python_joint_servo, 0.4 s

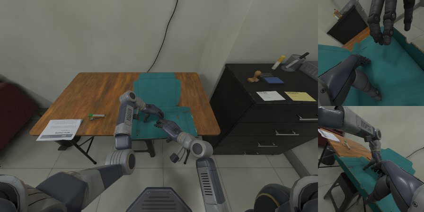R joints 22 -14 -29 115 38 -52 -40, 416 -13 74, 30 39 -87, 72 50 48, 91, tips 5 -5 124, 21 102 125, 4 101 126, -13 100 122, -27 99 105. L joints -18 40 23 60 24 -91 -77, 546 38 15, -1 -5 -100, -20 98 -4, 96, tips 12 12 123, 21 -105 124, 6 -105 125, -13 -107 121, -28 -105 102. Torso joints 528. Base. Head 0 48. Camera 108 0 638, 67 0 -74, 0 -100 0
right.servo_j([0.377, -0.236, -0.506, 2.005, 0.663, -0.906, -0.700])
right.gripper.move(0.091)
right.move_thumb(0.005, -0.005, 0.124)
right.move_index(0.021, 0.102, 0.125)
right.move_middle(0.004, 0.101, 0.126)
right.move_ring(-0.013, 0.100, 0.122)
right.move_little(-0.027, 0.099, 0.105)
left.servo_j([-0.319, 0.698, 0.405, 1.051, 0.424, -1.586, -1.347])
left.gripper.move(0.096)
left.move_thumb(0.012, 0.012, 0.123)
left.move_index(0.021, -0.105, 0.124)
left.move_middle(0.006, -0.105, 0.125)
left.move_ring(-0.013, -0.107, 0.121)
left.move_little(-0.028, -0.105, 0.102)
torso.move(0.528)
base.move(0.000, 0.000, 0.000)
head.move(0.001, 0.838)

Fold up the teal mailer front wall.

right.servo_j([0.411, -0.253, -0.428, 2.120, 0.666, -1.014, -0.674])
right.gripper.move(0.096)
right.move_thumb(0.014, -0.013, 0.123)
right.move_index(0.021, 0.106, 0.125)
right.move_middle(0.004, 0.106, 0.125)
right.move_ring(-0.013, 0.107, 0.121)
right.move_little(-0.028, 0.104, 0.103)
left.servo_j([-0.319, 0.682, 0.411, 1.020, 0.422, -1.567, -1.348])
left.gripper.move(0.088)
left.move_thumb(0.026, 0.000, 0.126)
left.move_index(0.021, -0.106, 0.124)
left.move_middle(0.003, -0.101, 0.127)
torso.move(0.527)
head.move(-0.002, 0.839)
